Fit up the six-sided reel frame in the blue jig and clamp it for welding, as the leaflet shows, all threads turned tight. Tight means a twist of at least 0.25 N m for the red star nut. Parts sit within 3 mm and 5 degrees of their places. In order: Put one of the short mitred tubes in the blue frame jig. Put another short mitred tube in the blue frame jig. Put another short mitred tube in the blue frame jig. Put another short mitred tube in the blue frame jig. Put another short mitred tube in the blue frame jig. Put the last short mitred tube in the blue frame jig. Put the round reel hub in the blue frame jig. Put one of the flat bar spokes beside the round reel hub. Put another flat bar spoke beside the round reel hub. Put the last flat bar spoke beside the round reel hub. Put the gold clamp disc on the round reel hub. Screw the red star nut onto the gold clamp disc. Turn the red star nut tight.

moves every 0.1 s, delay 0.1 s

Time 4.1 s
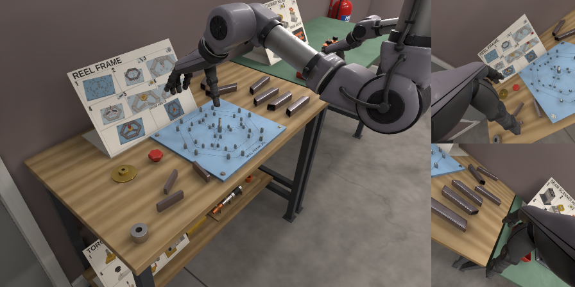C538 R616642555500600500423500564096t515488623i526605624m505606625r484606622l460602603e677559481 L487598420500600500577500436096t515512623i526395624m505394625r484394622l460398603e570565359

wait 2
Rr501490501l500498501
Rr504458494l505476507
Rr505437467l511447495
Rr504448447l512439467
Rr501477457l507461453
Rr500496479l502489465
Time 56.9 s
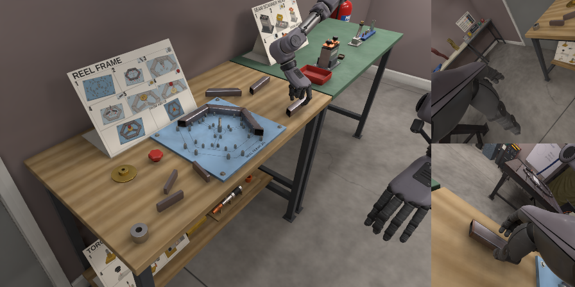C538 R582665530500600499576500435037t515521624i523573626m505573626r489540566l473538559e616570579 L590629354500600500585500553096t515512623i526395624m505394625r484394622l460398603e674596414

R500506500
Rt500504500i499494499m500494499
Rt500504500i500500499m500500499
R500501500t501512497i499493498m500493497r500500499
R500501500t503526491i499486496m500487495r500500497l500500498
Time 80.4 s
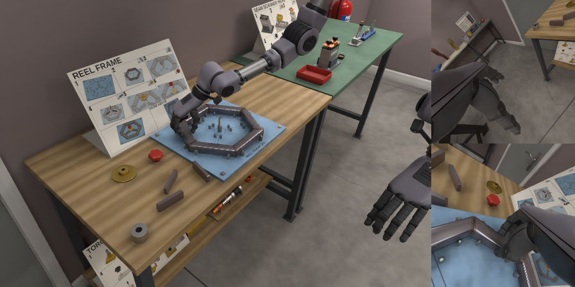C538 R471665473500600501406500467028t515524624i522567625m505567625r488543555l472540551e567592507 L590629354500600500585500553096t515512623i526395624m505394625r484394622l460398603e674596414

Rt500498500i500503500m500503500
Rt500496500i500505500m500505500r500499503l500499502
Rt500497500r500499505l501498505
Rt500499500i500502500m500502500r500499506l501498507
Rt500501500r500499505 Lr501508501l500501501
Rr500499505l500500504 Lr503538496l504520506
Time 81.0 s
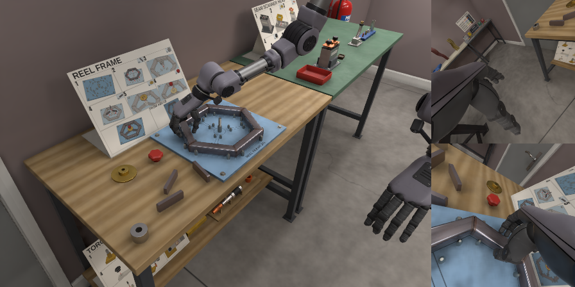C538 R471665473500600501406500467036t515521624i523572625m505572626r488542560l473538555e567592507 L590629354500600500585500553096t515512623i526395624m505394625r484394622l460398603e674596414

Rr500499504 Lr505562470l511551497
Rt500501500r500499503 Lr504554450l512561470
Lr502528454l508541452
Lr500505473l502515463
hold
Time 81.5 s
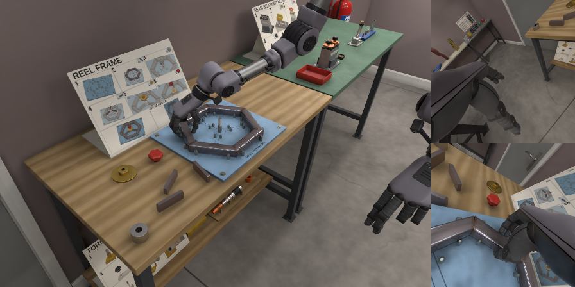C538 R471665473500600501406500467035t515522624i523572625m505572626r489540566l473538559e567592507 L590629354500600500585500553096t515512623i526395624m505394625r489461573l473464570e674596414

Lr500499495l500500495
R500494500t500499500i500501500m500501500 L502496500t500497501i500503501m500503500l500499496
R500483500 L506488500t500493501i499507501m500507500
R500472500 L517486498t500490501i499510501m500510500l500499499
R500465500 L533491496t500489501i499510500m500511500
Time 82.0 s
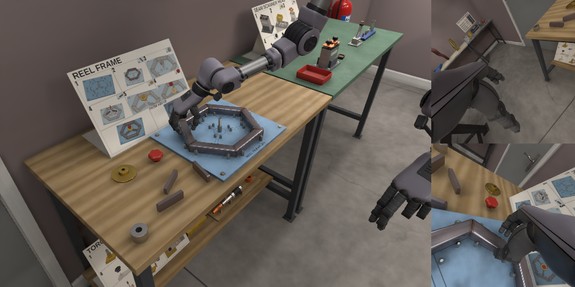C538 R471660473500600501406500467036t515522624i523573625m505573626r489540566l473538559e568592508 L592626354500600500585500553093t515507624i525400626m505399625r489460566l473463559e676596413

R501466500 L542497495t500490500i499509500m500511500
R501470500 L546499495t500490500i499510500m500511500
R500479500 L545499495t500489500i499510500m500511500
R499491499 L542500495t500497500i500499500m500503500
L537500495t500490500i500503500m500504500r500500499l500500499
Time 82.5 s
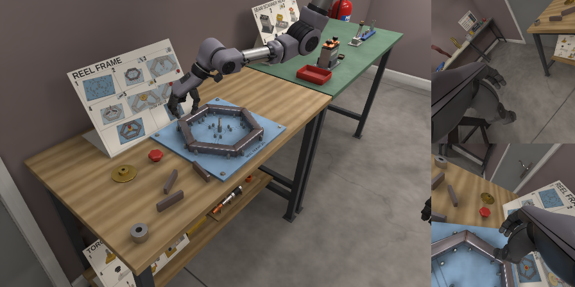C538 R472645473500600501406500467036t515521624i523573625m505573626r489540566l473538559e570593511 L615624352500600499585500553060t515491625i524416626m505416625r489460566l473462560e709576395

R500500500 L530500495500499500500t500501500i500501500m500501500r500500501l500501500
L519500498500500500500t500497500m500505500r500500501l500501500
L507500501t500498500i500504500r500500501l500500501
L501501501501500500500
Lt500500499i500500499
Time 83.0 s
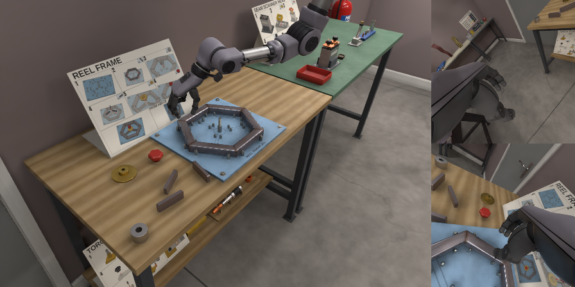C538 R472645473500600501406500467036t515521624i523573625m505573626r489540566l473538559e570593511 L626624351500600499585500553053t515487625i524418626m505420625r489460567l473463560e721541372

Lt501486498i500506499m500507498r500500498l500500498
R500498500 L500497499t500498500i500502500m500502500r500500499l500500499e500498500
R500492500e500492500 L500491500t500501500m500499500e500492500
R499484500e500484500 L500484500m500496501r500500501l500500501e500484500
R500477499e500480500 L500478500e494464486
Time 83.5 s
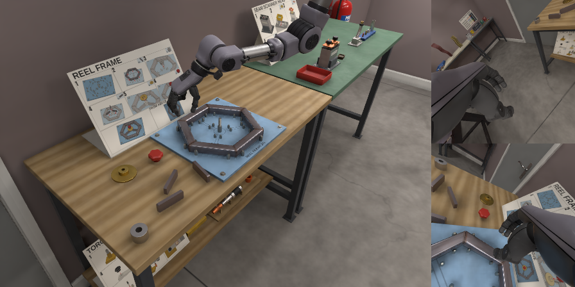C538 R472642473500600501406500467036t515521624i523573625m505573626r489540566l473538559e570592511 L626621351500600500585500553047t515483624i523421625m505422625r489460565l473463559e721539371

R500473500e500479501 L500473500e486449472
R500475499e500478501 L500474499e490459482
R500478500e500478500 L501477500e498475497
R500480501e500478500 L501480500e504485507
R500486500e500480500 L501484499e514510528
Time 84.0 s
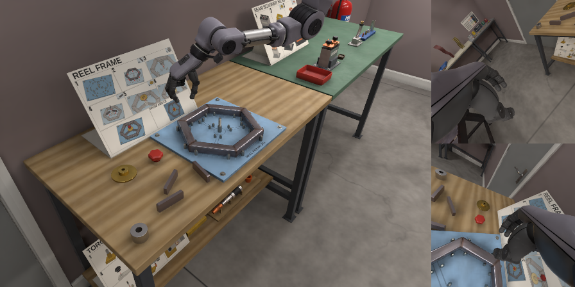C538 R471629473500600501406500467036t515521624i523573625m505573626r489540566l473538559e570580511 L626608351501600500585500553049t515485624i523421626m505421625r489460566l473463560e717520364

R500493500 Le511514524
hold
hold
hold
hold
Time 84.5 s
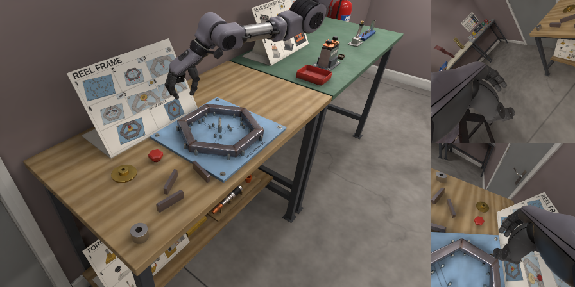C538 R471626473500600501406500467036t515521624i523573625m505573626r489540566l473538559e570575511 L626605351500600500585500553049t515485624i523421626m505421625r489460566l473463560e721522371

hold
B500501498
B500503493
B500505487
B500507482
B501509477
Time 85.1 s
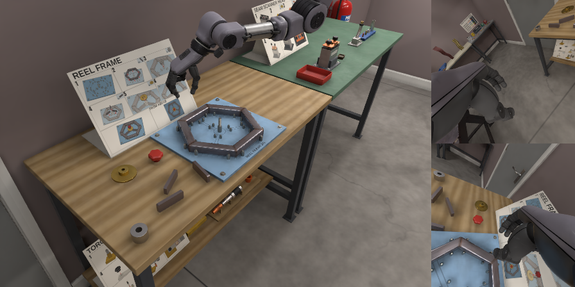C538 R472626475500600501405500468036t515521624i523573625m505573626r489540566l473538559e571575511 L625605350500600500586500552049t515485624i523421626m505421625r489460566l473463560e719522369

B501512472
B501514467
B501516463
B501517458
B502519453
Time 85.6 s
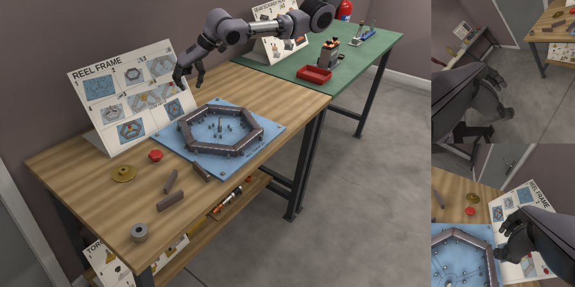C538 R476626488500600501402500480036t515521624i523573625m505573626r489540566l473538559e579575512 L613605346500600500591500541049t515485624i523421626m505421625r489460566l473463560e709522354

B502521448
B502523444
B502525440
B502526437
B503527434
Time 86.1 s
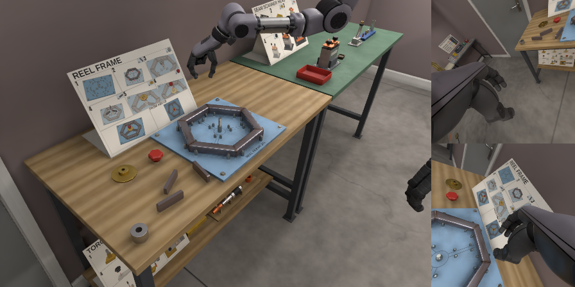C538 R487626510500600500400500500036t515521624i523573625m505573626r489540566l473538559e592575512 L592605343500600500598500522049t515485624i523421626m505421625r489460566l473463560e688522330

B503528431
B503530426
B503531424
B504532421
B504533420
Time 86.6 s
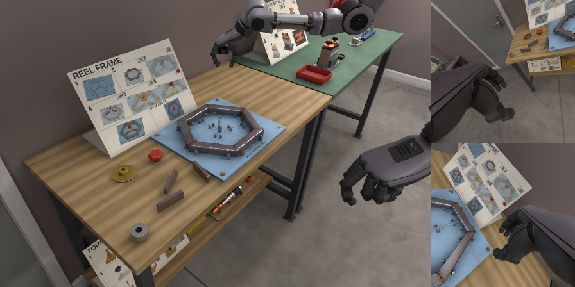C538 R508626534500600500404500527036t515521624i523573625m505573626r489540566l473538559e610575508 L564605345500600500600500495049t515485624i523421626m505421625r489460566l473463560e653522307

B504533420
B504534416
B504534416
B503534417
B503534417
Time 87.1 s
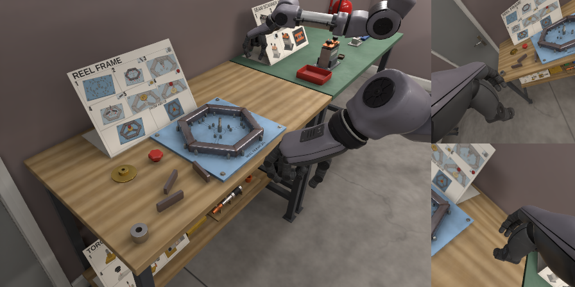C538 R539626554500600500417500556036t515521624i523573625m505573626r489540566l473538559e628575497 L533605356500600500593500464049t515485624i523421626m505421625r489460566l473463560e606522293

B504535416
B504535415
B504535415
B504534417
B504533420
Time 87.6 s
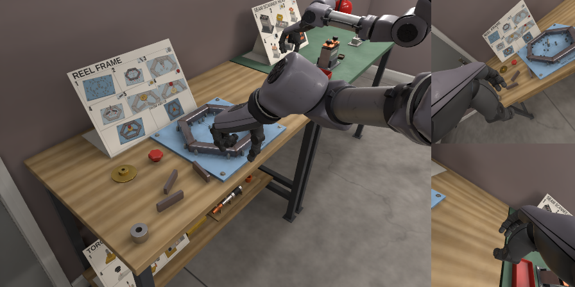C538 R576626562500600500439500580036t515521624i523573625m505573626r489540566l473538559e642575481 L508605377500600499577500436049t515485624i523421626m505421625r489460566l473463560e556522294

B504532421
B504532420
B503531425
B503530426
B503529430
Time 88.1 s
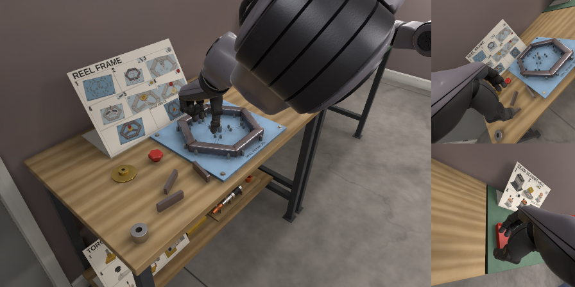C538 R612626560500600500466500594036t515521624i523573625m505573626r489540566l473538559e650575462 L491605404500600500554500416049t515485624i523421626m505421625r489460566l473463560e512522310

B503528433
B502526436
B502524439
B502522445
B502521449
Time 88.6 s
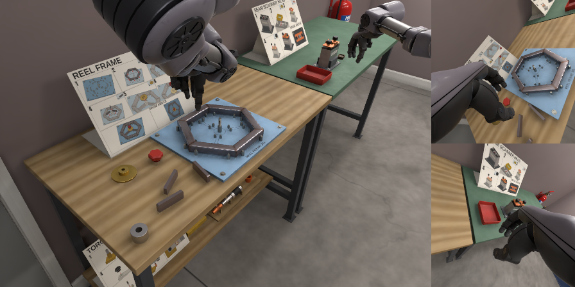C538 R640626549500600500491500600036t515521624i523573625m505573626r489540566l473538559e652575445 L483605429500600499531500405049t515485624i523421626m505421625r489460566l473463560e480522333

B502520453
B501518457
B501515462
B501513467
B501512471
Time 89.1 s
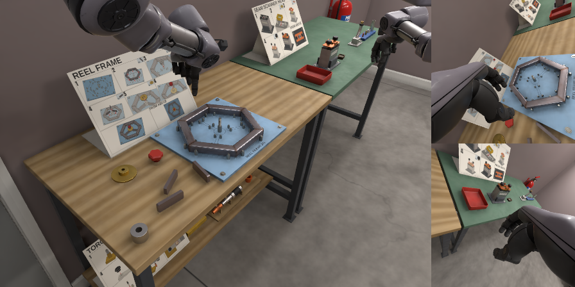C538 R657626538500600500508500600036t515521624i523573625m505573626r489540566l473538559e651575434 L482605447500600500514500401049t515485624i523421626m505421625r489460566l473463560e462522353

B501510477
B500507483
B500505487
B500503492
hold
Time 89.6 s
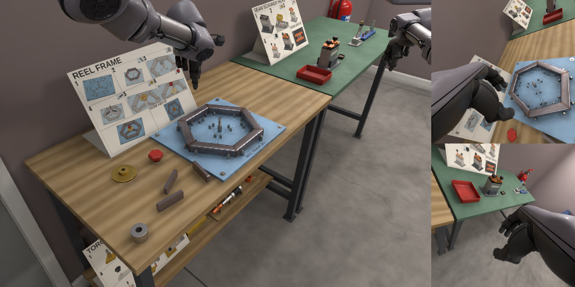C538 R664626532500600500517500599036t515521624i523573625m505573626r489540566l473538559e650575428 L482605456500600500505500400049t515485624i523421626m505421625r489460566l473463560e455522363

hold
L499504498500495500500
L498509497500490500500
L500513496500487500500
L498515495500485500500
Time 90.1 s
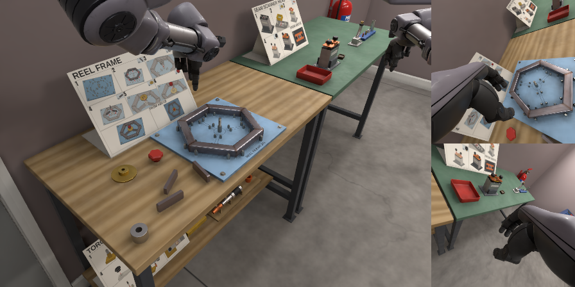C538 R665626532501600500517500599036t515521624i523573625m505573626r489540566l473538559e649575428 L482607456500600500513500401049t515485624i523421626m505421625r489460566l473463560e461532358

L498517494500483500500
L498516495500482501500
L498516495500482501500
L498517494500482500500
L498517494500483500500
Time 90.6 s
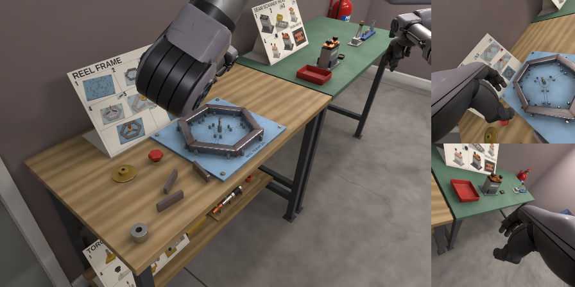C538 R665626532501600500517500599036t515521624i523573625m505573626r489540566l473538559e649575428 L481616453500600500543500410049t515485624i523421626m505421625r489460566l473463560e486553350

L498517495500482501500
L498516495500482501500
L498517494500482500500
L497517494500483500500
L498517494500483501500
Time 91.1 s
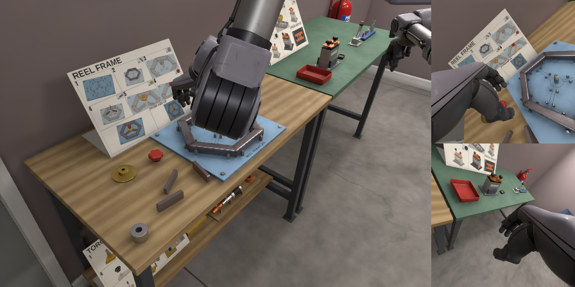C538 R665626532501600500517500599036t515521624i523573625m505573626r489540566l473538559e649575428 L480625450501600500571499430049t515485624i523421626m505421625r489460566l473463560e503564352

L498516495500482501500
L498516495500483500500
L497517495500483500500
L498517494500482500500
L498516495500482500500
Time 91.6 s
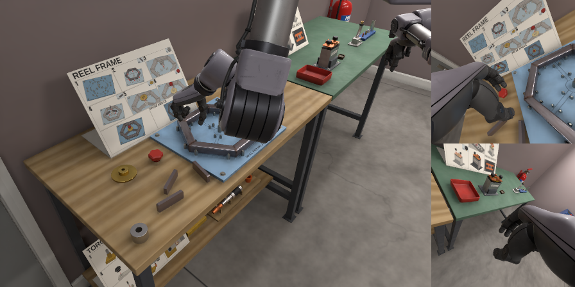C538 R665626532501600500517500599036t515521624i523573625m505573626r489540566l473538559e649575428 L479635447500600500590500457049t515485624i523421626m505421625r489460566l473463560e513569356

L497516495499483501500
L498516495499483501500
L497516491500482500500
L490510475500482500500
L483503458500482500500
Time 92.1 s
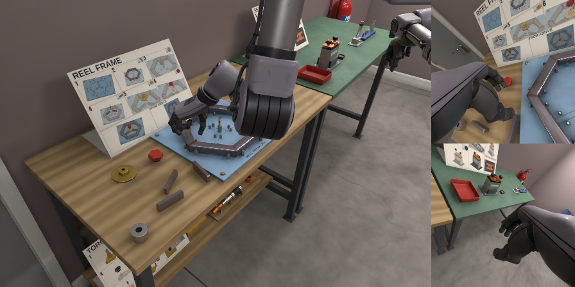C538 R665626532501600500517500599036t515521624i523573625m505573626r489540566l473538559e649575428 L478644443500600500599500489049t515485624i523421626m505421625r489460566l473463560e518573363

L480500450500482500500
L480500450500481500500
L481500451499481500500
L480500450499482500500
L480500450500482500500
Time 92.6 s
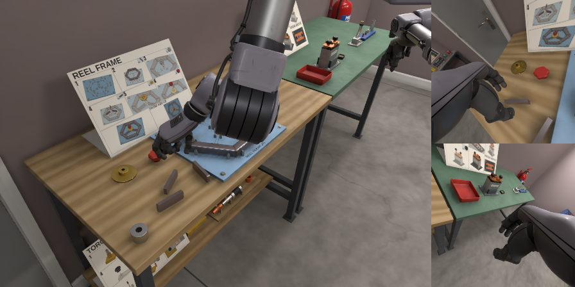C538 R665626532500600500517500599036t515521624i523573625m505573626r489540566l473538559e650575428 L469645420500600501598500522049t515485624i523421626m505421625r489460566l473463560e508564350

L480500450499481500500
L481500451499481500500
L480501451500482500500
L480505451500482500500
L481510453499482500500
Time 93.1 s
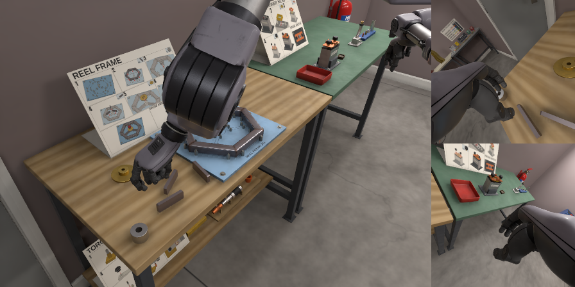C538 R665626532500600500517500599036t515521624i523573625m505573626r489540566l473538559e649575428 L459645392500600500584500555049t515485624i523421626m505421625r489460566l473463560e493549339

L485520460499485499500
L488529468500488500500
L493531481500493500500
L497528491499497500500
L499518498
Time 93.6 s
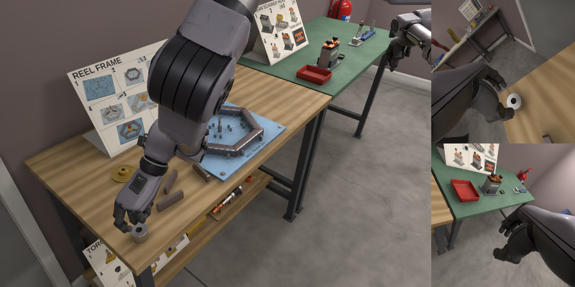C538 R665626532501600500517500599036t515521624i523573625m505573626r489540566l473538559e649575428 L450657370500600501565499576049t515485624i523421626m505421625r489460566l473463560e491548340

L500506500
L500501500
hold
hold
L500500500
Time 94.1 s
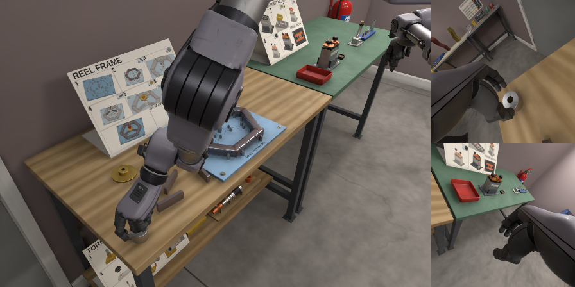C538 R665626532501600500517500599036t515521624i523573625m505573626r489540566l473538559e649575428 L450662369500600500564500577049t515485624i523421626m505421625r489460566l473463560e494552342

L500501500
L500505501
L501508502
L501510502
L500510500t500498500i500502500m500502500
L500508500t500495500i500505500m500505500
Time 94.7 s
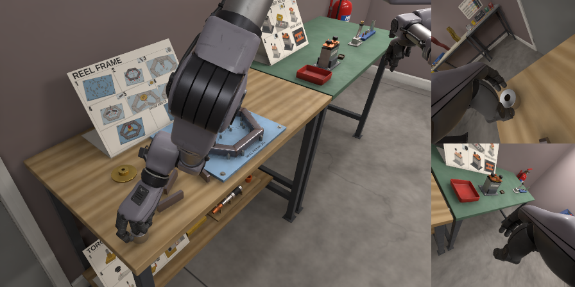C538 R665626532501600500517500599036t515521624i523573625m505573626r489540566l473538559e649575428 L450665370500600500564500577049t515485624i523421626m505421625r489460566l473463560e496555344

L500506500
Lt500496500i499505500m500505500
L499501500t500496500i499506500m500505500
Lt500501500i500501500m500505500
L500501500i500502500m500501500
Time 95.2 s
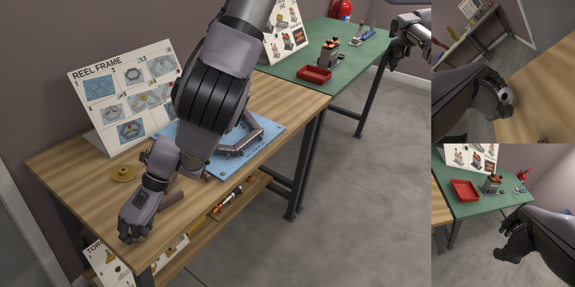C538 R665626532501600500517500599036t515521624i523573625m505573626r489540566l473538559e649575428 L450668369500600500564500577039t515481624i523426626m505427625r489460566l473463560e497557346

Lt501486498i499508498m500505498r500500498l500500499
Lt502472493i499514497m500511496r500500497l500500497
Lt502472493i499514497m500512496
Li499515496m500513496r500500497
L500498500i499516496r500500497l500500498
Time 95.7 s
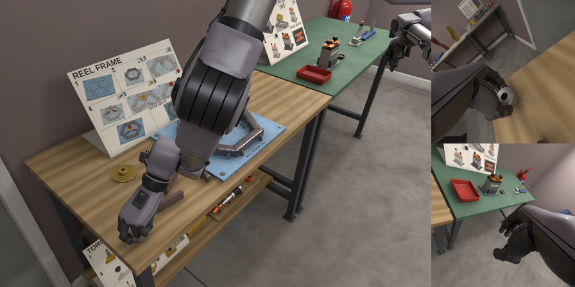C538 R665626532501600500517500599036t515521624i523573625m505573626r489540566l473538559e649575428 L450668369500600500564500577036t514479624i523428626m505429625r489460563l473463557e497557346

L500489500l500500498
L500477501t504471491r500500497l500500498
L501464505500502500500t504467490i499517496m500514495l500500498
L505458512500505500500t505464488i498519495m500516494r500499497l500499498
L511464524500509500500t505463486i498521494m500517493r500499497l500499498
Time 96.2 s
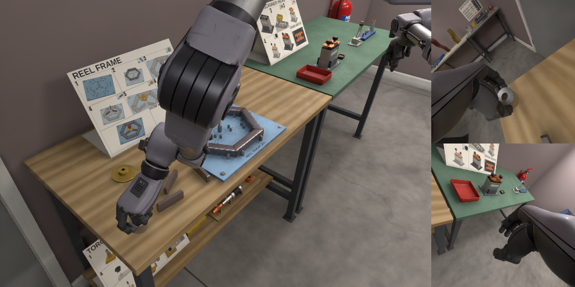C538 R665626532501600500517500599036t515521624i523573625m505573626r489540566l473538559e649575428 L451656371500600500566500575035t515479624i523428626m505429625r489460559l473463554e493550341

L517476535500514499500l500499498
L520486542500517499500r500499498
L520493543500517500500
L521498544501517500500r500498499l500499499
L521499545501518500500
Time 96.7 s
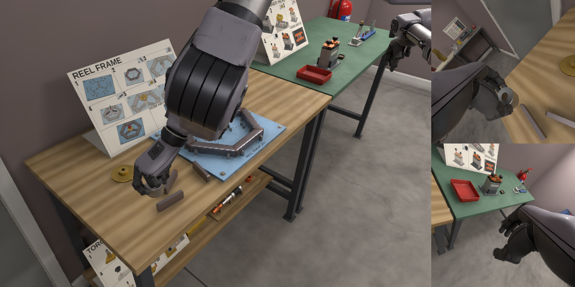C538 R665626532501600500517500599036t515521624i523573625m505573626r489540566l473538559e649575428 L460646392500600499584500554035t515478624i523428626m505429625r488458556l473461552e495550339

L521500545500518500500
L521500544500517500500
L520499543501517500500
L520499544501518500500
L520500544501518500500
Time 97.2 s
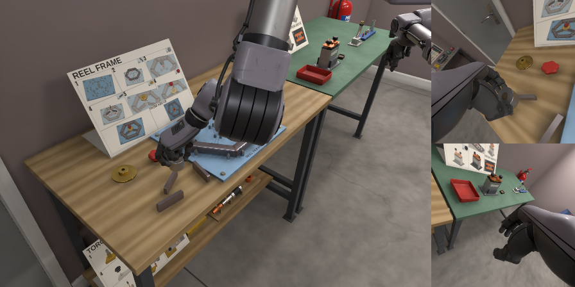C538 R665626532501600500517500599036t515521624i523573625m505573626r489540566l473538559e649575428 L471646416500600499597500523035t515478624i523428626m505429625r488457555l472461551e510564348

L521500544501517500500
L521499543500517500500
L521499545500518500500
L520499544501517500500
L520499544501518500500
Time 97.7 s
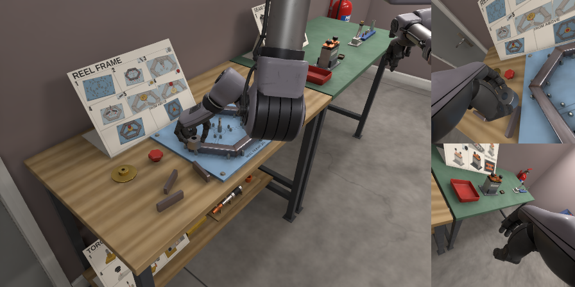C538 R665626532501600500517500599036t515521624i523573625m505573626r489540566l473538559e649575428 L482647441500600499599500489035t515478624i523428626m505429625r488457555l472461551e522573361

L521499544501518500500
L521499544501517499500
L521498545500517499500
L520499544500517500500
L520500542501517500500
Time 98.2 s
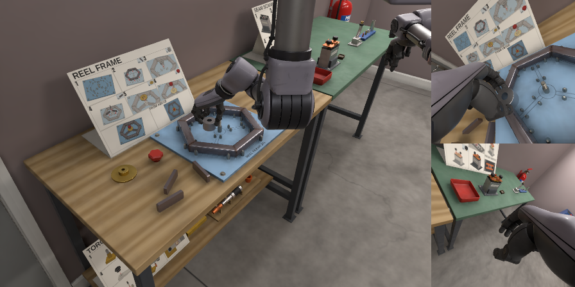C538 R665626532501600500517500599036t515521624i523573625m505573626r489540566l473538559e649575428 L493646466500600499590499457035t515478624i523428626m505429625r488457555l472461551e531578376

L518500538501516500500
L515501532501513500500
L511502524500509499500
L506503513500505499500
hold
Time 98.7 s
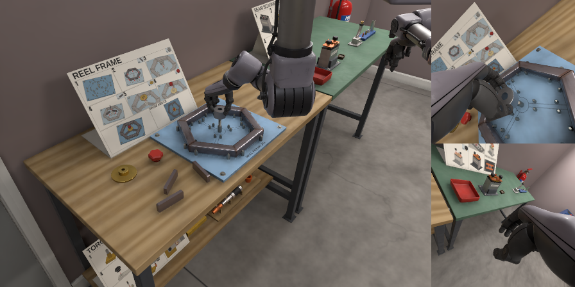C538 R665626532501600500517500599036t515521624i523573625m505573626r489540566l473538559e649575428 L501648484500600499577499436035t515478624i523428626m505429625r488457555l472461551e535580390

hold
L499500499
hold
L500499500
hold
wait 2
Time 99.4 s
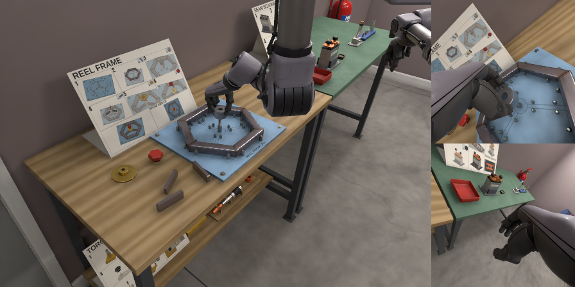C538 R665626532501600500517500599036t515521624i523573625m505573626r489540566l473538559e649575428 L501648484500600500577499436035t515478624i523428626m505429625r488457555l472461551e535580390

L500499501
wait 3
L499502499
L499506499
L499510499
L500512500
L500513500
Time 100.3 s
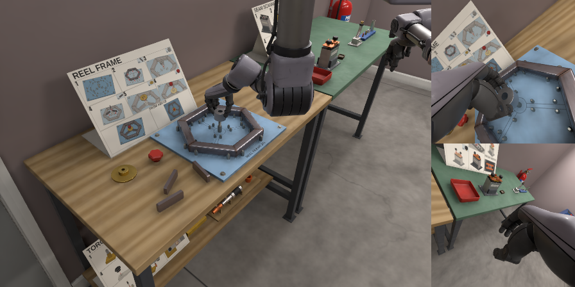C538 R665626532501600500517500599036t515521624i523573625m505573626r489540566l473538559e649575428 L501651484500600500577499436035t515478624i523428626m505429625r488457555l472461551e534580391

L500512500
L500512500
L500511500
L499510500
L499510500
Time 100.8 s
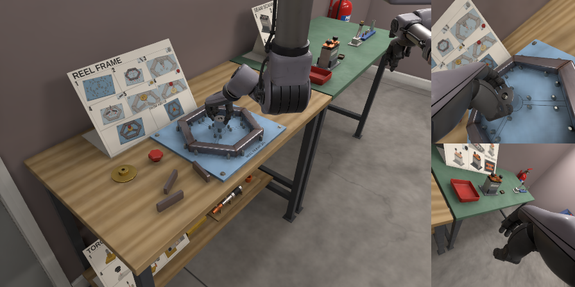C538 R665626532501600500517500599036t515521624i523573625m505573626r489540566l473538559e649575428 L501658483500600499577499436035t515478624i523428626m505429625r488457555l472461551e533580393

L500510500
L501509500
L500507500
L500506501t504472492i499516496m500513496l500499500
L500504501t501490498i500506499m500505499
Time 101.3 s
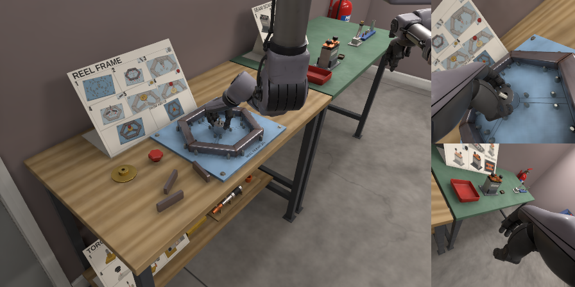C538 R665626532501600500517500599036t515521624i523573625m505573626r489540566l473538559e649575428 L501664483500600499577499436035t515478624i523428626m505429625r488457555l472461551e533580396

Lt500501500i500499500m500499500l500501500
Ll500501500
Li500499500m500499500
Lt500499500i500499500m500499500
Lt500502500i500497500m500497500
Lt500506500i501494500m500493500r500501503l500501502
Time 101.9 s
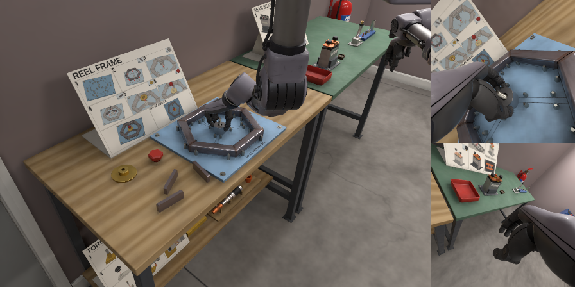C538 R665626532501600500517500599036t515521624i523573625m505573626r489540566l473538559e649575428 L501665484500600500577500436040t515482624i523426626m505427625r488457555l472461551e532580396

Li500495500r500501505l500501504
Lt500501500i500500499m500498500r500501505l500501506
L500490499t501500500i500500499m500499500r500501505l500501505
L499477497t500497500i500501500m500501500r500502506l500501505
L492471486500497500500t500495500i500503500m500504500
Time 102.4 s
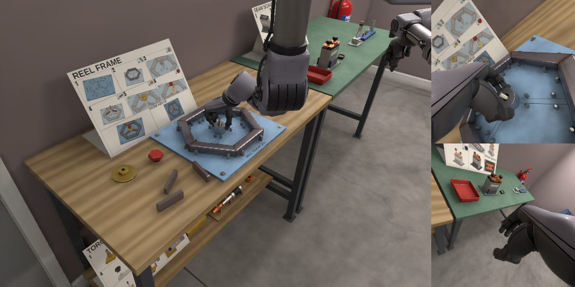C538 R665626532501600500517500599036t515521624i523573625m505573626r489540566l473538559e649575428 L501662483500600500577500436049t515485624i523422625m505421625r488458562l473462557e533580395

L485470474500495500500t500491500i499507500m500508500r500501503
L479478464500494500500t500489500i499510500m500510500
L476487458499492500500t500489500i499511500m500511500
L474495455499491500500t500495499i500502500m500503499l500500499
L473499455500492501500t500502500i500500501m500501500l500499500
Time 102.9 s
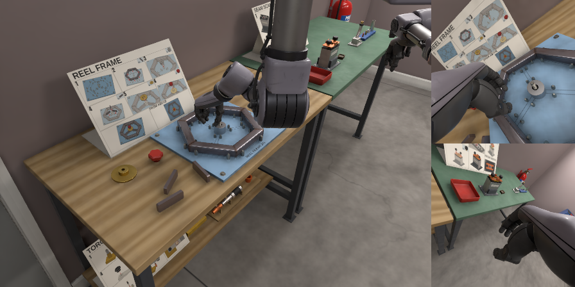C538 R665626532500600500517500599036t515521624i523573625m505573626r489540566l473538559e650575428 L492650466501600500583499445024t515473624i522433625m505434625r489460566l473463560e529578378

L474500455500492501500t500501500i500502500m500502500
L474500456500491500500t500498501i500505500
L474500455500491500500t500496500m500503500
L474501455500492500500t501491498i500505499m500504499r500500499l500500499
L474502455499492500500t500499500i500501500m500501500r500500501l500501500
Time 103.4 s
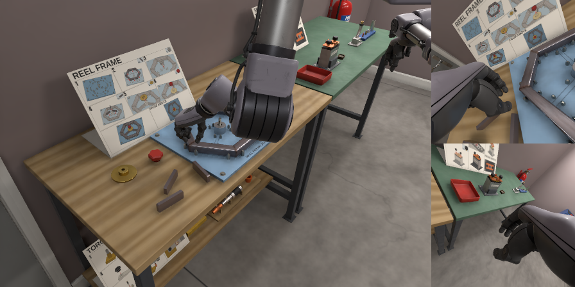C538 R665626532500600500517500599036t515521624i523573625m505573626r489540566l473538559e650575428 L478650441500600500591500459020t515471624i522437625m505436625r489460566l473462560e517571358

L474504456499492500500t500495499i500502499m500502499r500501500
L477510460500492500500t499502501i500498501m500499501r500500501
L479517463500493500500i500498500
L485522474500495501500
L492523486
